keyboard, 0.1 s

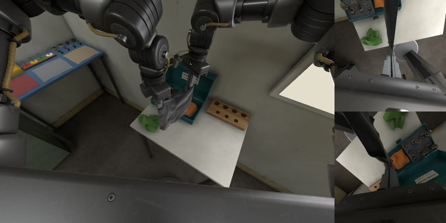R 107 390 433, -5 100 -3, -52 0 85, 2. L -33 361 288, 5 100 2, 52 -1 -85, 2. Base. Head 5 55. Camera 692, 0 82 57, 100 0 0

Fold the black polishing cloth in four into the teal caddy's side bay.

R> x2 L> x1
